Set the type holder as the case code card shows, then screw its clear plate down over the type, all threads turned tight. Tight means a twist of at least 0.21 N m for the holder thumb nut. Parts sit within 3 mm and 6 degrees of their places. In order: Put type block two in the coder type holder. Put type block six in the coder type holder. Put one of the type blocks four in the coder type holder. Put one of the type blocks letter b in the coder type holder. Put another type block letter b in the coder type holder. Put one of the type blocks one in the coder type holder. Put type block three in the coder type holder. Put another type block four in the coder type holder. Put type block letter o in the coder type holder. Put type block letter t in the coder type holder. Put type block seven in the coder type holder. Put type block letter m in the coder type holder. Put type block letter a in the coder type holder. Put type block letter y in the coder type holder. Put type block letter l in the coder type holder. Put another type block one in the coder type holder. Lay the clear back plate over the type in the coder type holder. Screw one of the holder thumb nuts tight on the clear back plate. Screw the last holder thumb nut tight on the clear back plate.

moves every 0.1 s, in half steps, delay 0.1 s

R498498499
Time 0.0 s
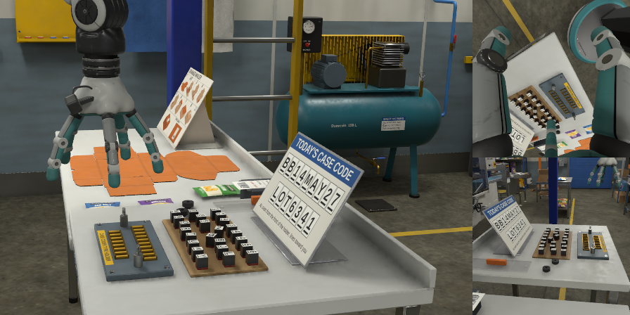C514 R447570538500600500465500594158t500410647i585472647m553573647r447573647l415472647e379437569

Ri502499499l498499499
Ri510497495l490497495
Ri519494489l481494489
Ri518494489l482494489
Ri516495489l484495489
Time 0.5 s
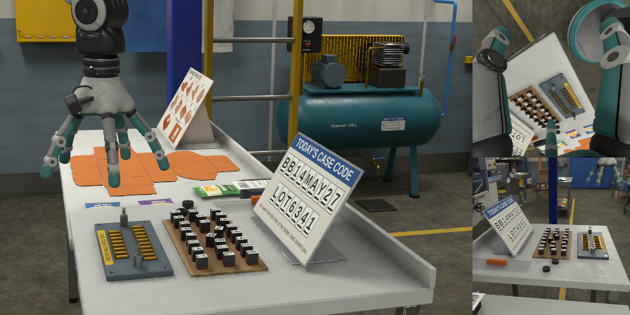C514 R447569538500600500465500594158t500410647i598468640m553573647r447573647l402468640e379437569

Ri511496491l489496491
Ri507498494l493498494
hold
Rt500497499m499499500r498502499
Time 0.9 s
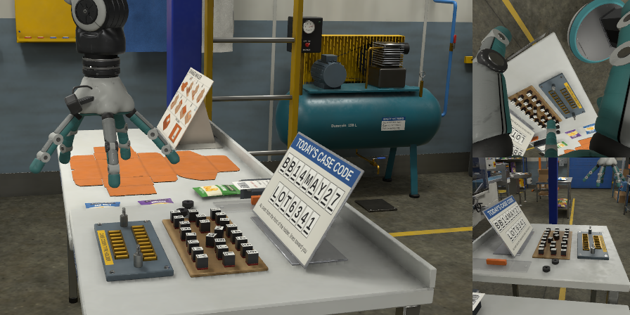C514 R447569538500600500466500594158t500410647i612464630m553573647r447573647l388464630e379437569

Rt500501499i500500499m497495501r492511493l500500499
Rt500519506m489485505r491513492
Rt500529508m489485505r491512492
Rt500529506m489485504r493510492
Rt500529503m489485502r495507493
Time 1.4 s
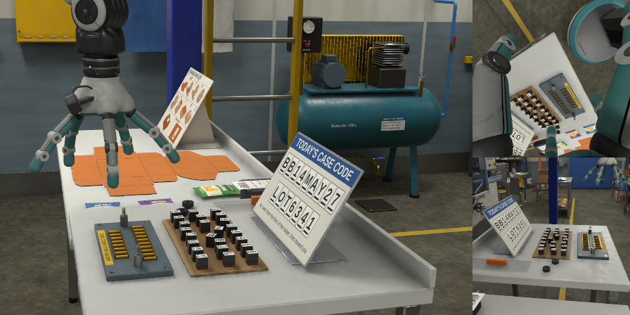C514 R447569538500600500465500594154t500426652i611464629m544561651r438585639l389464629e379437569

Rt500529500m489485501r496506494
Rt500525498m489485500r496505494
Rt500516497m489485499r497504496
Rt500510497m489485498
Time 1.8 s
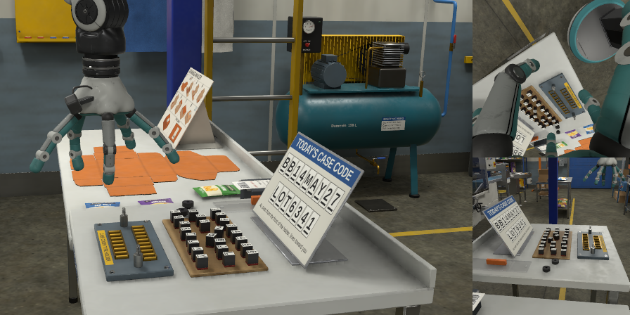C514 R447569538500600500465500594121t500463654i611464630m531543653r433593632l389464630e379437569

Rt500507496m489485497
Rt500508495m490486496
Rm491488496
Rm494491497
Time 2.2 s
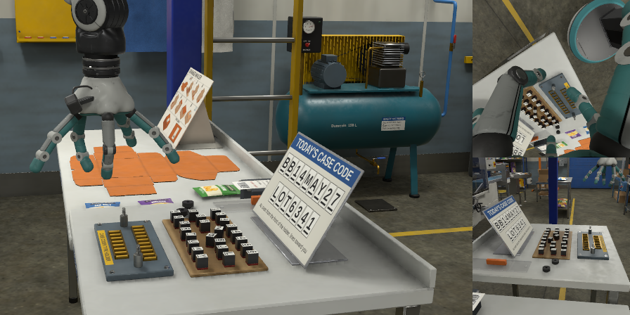C514 R447569538500600500466500594100t500475649i611464630m518525650r431595629l389464630e379437569

hold
hold
R496498501
hold
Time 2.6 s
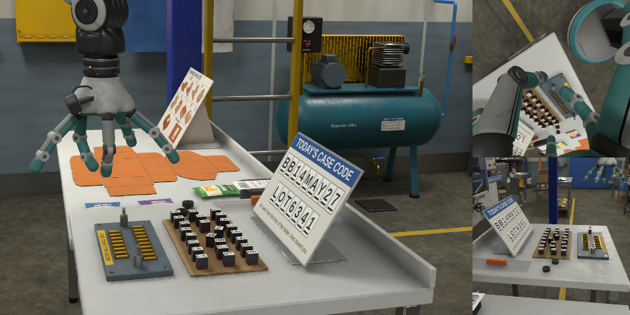C514 R447569538500600500466500594092t500478647i611464630m513517647r431595629l389464630e379437569

hold
R499498502
R508502513500504500500
R517504529500508500500
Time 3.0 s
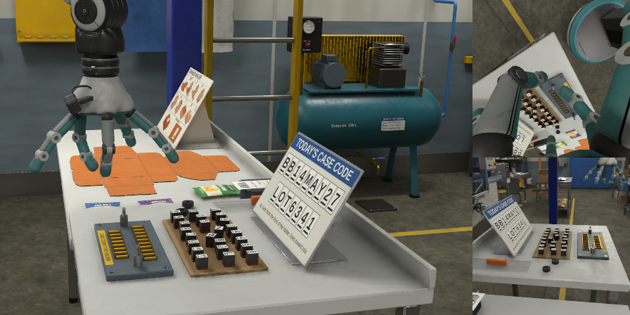C514 R447569539500600500466500594091t500478647i611464630m513517647r431595629l389464630e379437569

R529510550500514500500
R538514568500520500500
R547520584501524498500
R553526592501526498500
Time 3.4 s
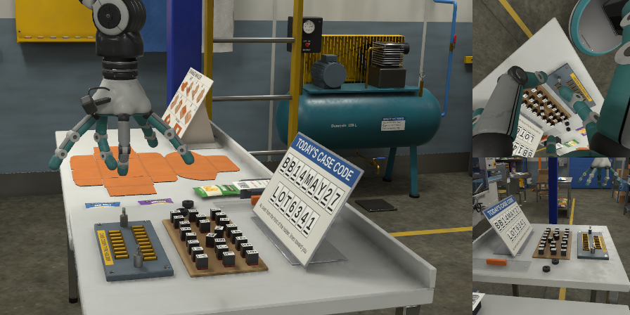C514 R455572551499600500478500597091t500478647i611464630m513517647r431595629l389464630e383439571

R553532592500526500500
R553538590500524500500
R550548587501524498500
R547556584503524499500
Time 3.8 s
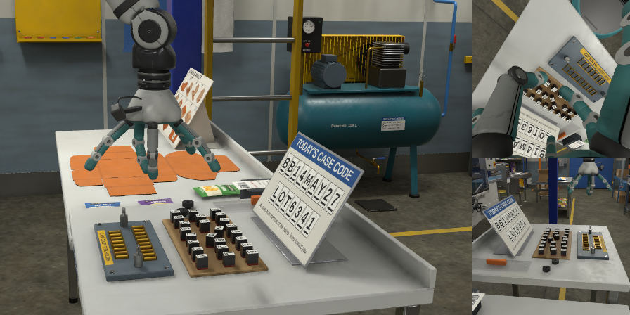C514 R467580571499600499496501600091t500478647i611464630m513517647r431595629l389464630e394444578

R546558582503524499500
R546558580501524498500
R546560580501522498500
R546560582501522498500
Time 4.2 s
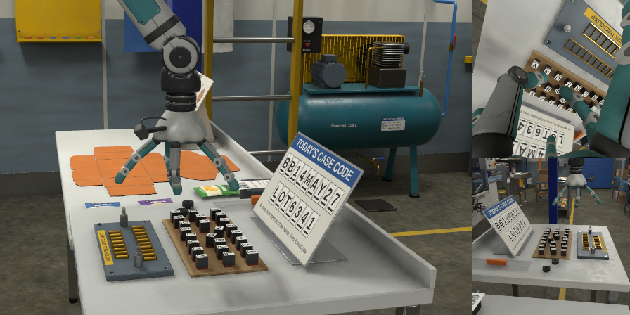C514 R477593589499600499514501599091t500478647i611464630m513517647r431595629l389464630e407454585

R546560582501524498500
R546560580501524498500
R546560580501522498500
R546558580503522499500
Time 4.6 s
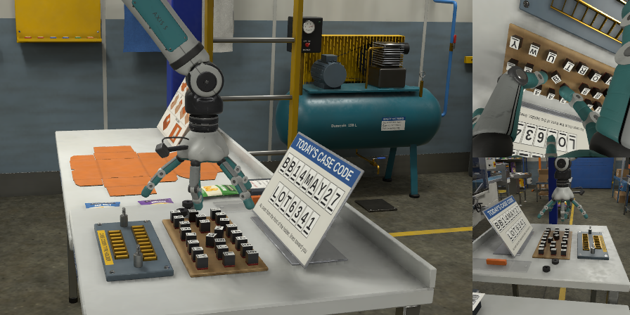C514 R488607606499600499532501595091t500478647i611464630m513517647r431595629l389464630e417468594

R541552571503520499500
R533546558501516498500
R523536538501512498500
R512526521
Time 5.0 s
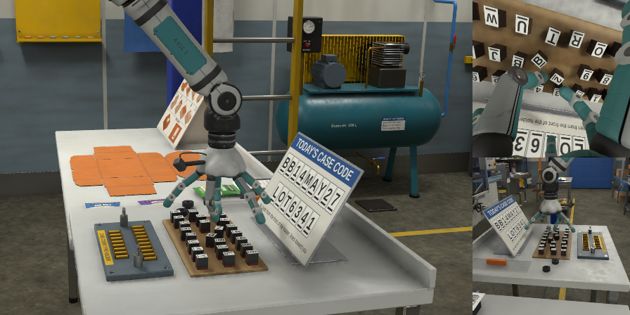C514 R496618621500600499544501590091t500478647i611464630m513517647r431595629l389464630e424483603

R504512506501502498500
R500502500
hold
hold
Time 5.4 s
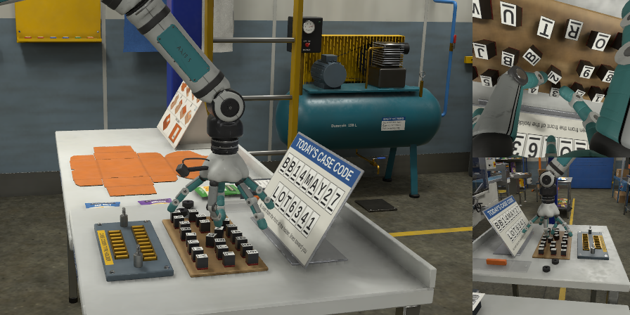C514 R498621623500600499546500589091t500478647i611464630m513517647r431595629l389464630e426488604

hold
hold
R499498497
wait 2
R497508497
R494520498
R494522498
R498516499
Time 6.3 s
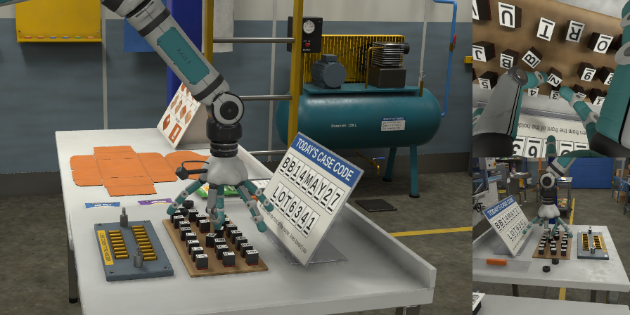C514 R497623622500600499546500589091t500478647i611464630m513517647r431595629l389464630e426489605

R498512499
R498508499
R499504497
hold
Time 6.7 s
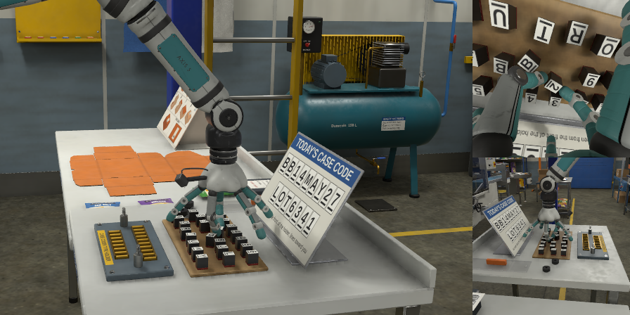C514 R497626623500600499546500589091t500478647i611464630m513517647r431595629l389464630e427491605

hold
hold
Rt500504500m497497500
hold
hold
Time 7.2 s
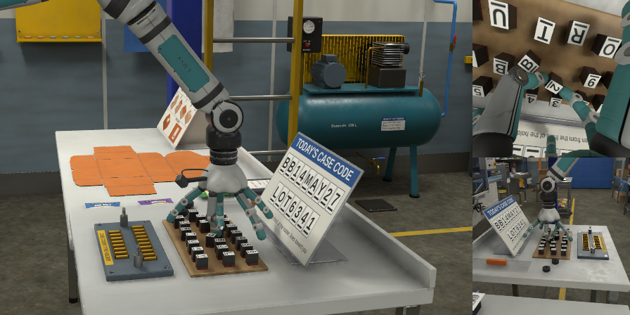C514 R497627622500600499546500589089t500480647i611464630m511515647r431595629l389464630e427491605

Rt500502500m498497500
Rt500503499m497496499
Rt500504499m497494498
Rt500504498m496493496
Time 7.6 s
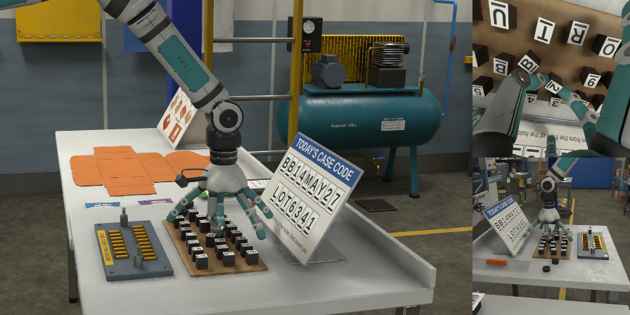C514 R497627622500600499546500589087t500481647i611464630m510514648r431595629l389464630e427491605

Rt500505497m496493495
Rm497493495
hold
hold
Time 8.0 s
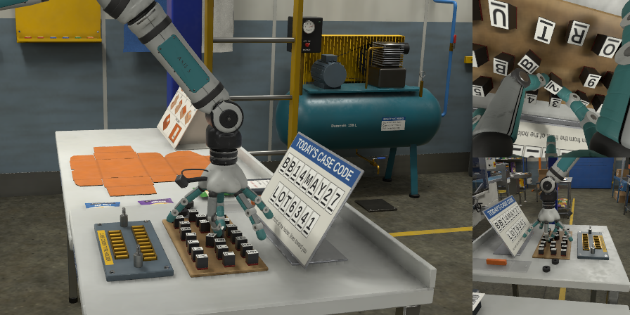C514 R497627622500600499546500589086t500482646i611464630m509514647r431595629l389464630e427492605

R498482499
R495466496502502501500
R485456488502510501500
R472454478500524500500
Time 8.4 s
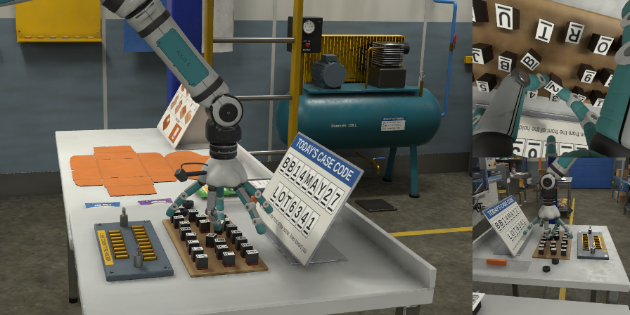C514 R496622622500600500547500588086t500482646i611464630m509514646r431595629l389464630e426489604

R449468459500542500500
R429486442500558500500
R419496434500566500500
R420498436500568500500
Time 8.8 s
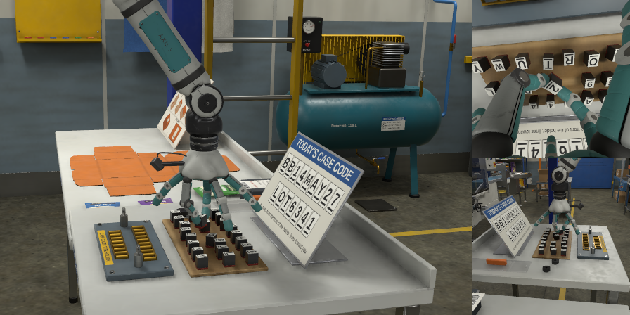C514 R485617613501600500574500567086t500482646i611464630m509514646r431595629l389464630e422477600

R420500436501568503500
R420500436501566503500
R429500443500558500500
R439500451500548500500
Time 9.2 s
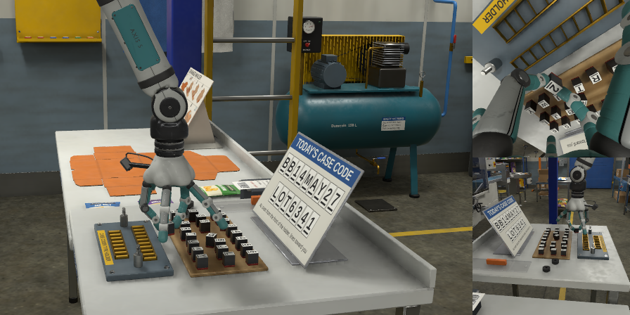C514 R468617599500600501597500523086t500482646i611464630m509514646r431595629l389464630e417467593

R457502466499536502500
R472504478499524502500
R485502488
hold
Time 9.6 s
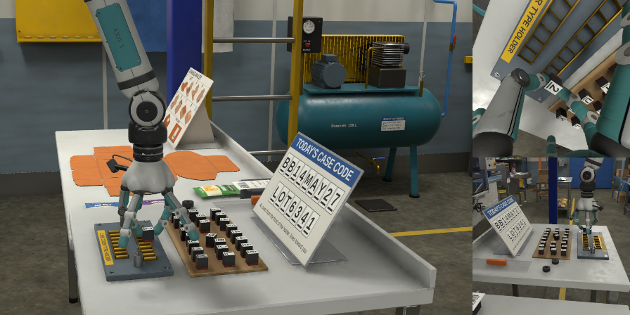C514 R459618593500600500600500499086t500482646i611464630m509514646r431595629l389464630e415464589

hold
hold
R498510499500502500500
R501520498
R501522498
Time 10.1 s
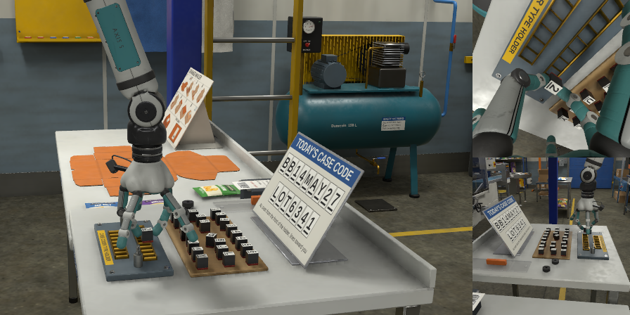C514 R459619593500600500600500499086t500482646i611464630m509514646r431595629l389464630e415464589

R501518498
R498514499
R498512499
R498508499
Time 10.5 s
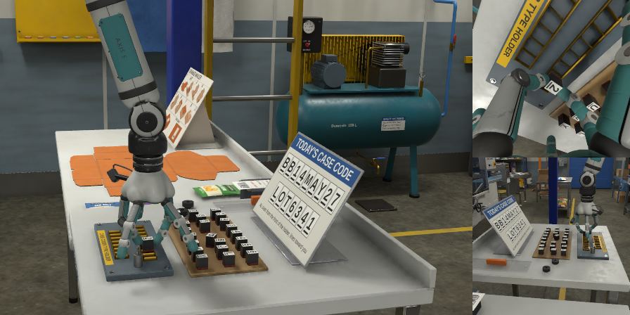C514 R460623593500600500600500498086t500482646i611464630m509514646r431595629l389464630e418468589

R498506499
R499504497
hold
R498500499
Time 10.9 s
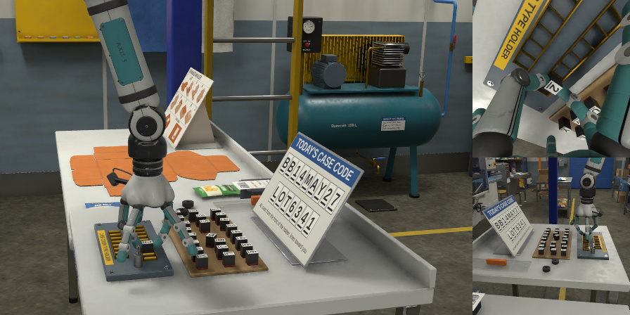C514 R460625593500600500600500498086t500482646i611464630m509514646r431595629l389464630e419469589

hold
hold
hold
Rt500493500m504506500
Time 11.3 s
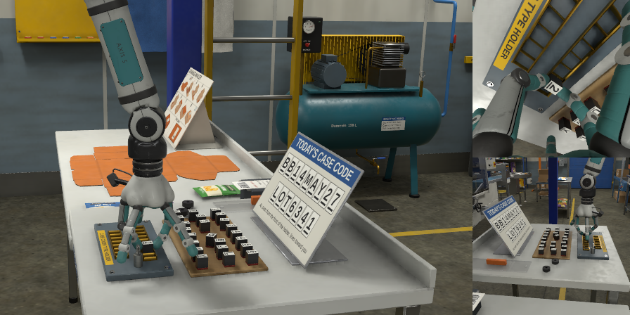C514 R460625593500600500600500498086t500482646i611464630m509514646r431595629l389464630e419469589

Rt500489500
Rt500487500m504506500
Rt500497500m503503500
Rt500503501m501500501
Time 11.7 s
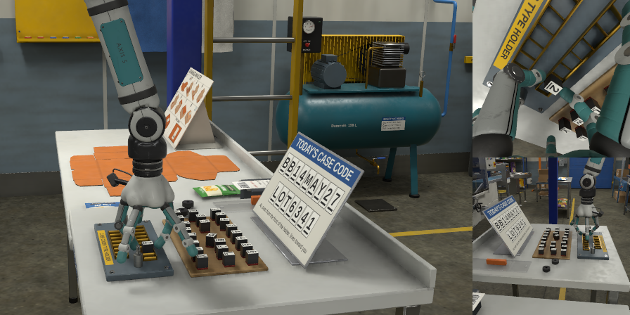C514 R460625593500600500600500498097t500472646i611464630m513519646r431595629l389464630e419469589

Rt500505501m500498501
hold
Rt500502500
hold
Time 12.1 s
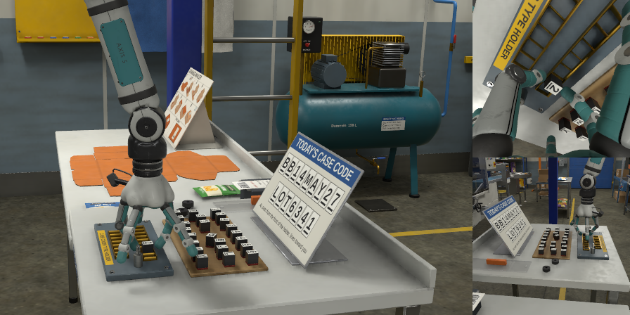C514 R460625593500600500600500498095t500475647i611464630m513519647r431595629l389464630e419469589

hold
R499482497
R503468497
R529466495
R558474492500502500500
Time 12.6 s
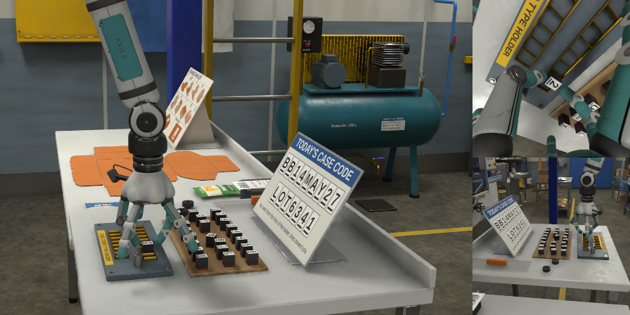C514 R460622593500600500600500498094t500476647i611464630m513518647r431595629l389464630e417467589

R586484490
R599492488500502500500
R604498487500504500500
R606498486
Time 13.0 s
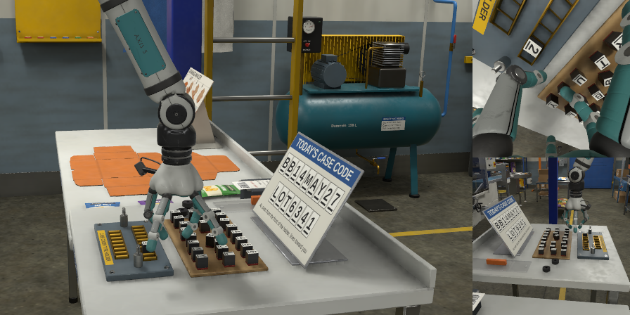C514 R477619591500600500600500497094t500476647i611464630m513518647r431595629l389464630e420471588

R606498486499502497500
R604498487499502497500
R592498490
R577500491501502498500
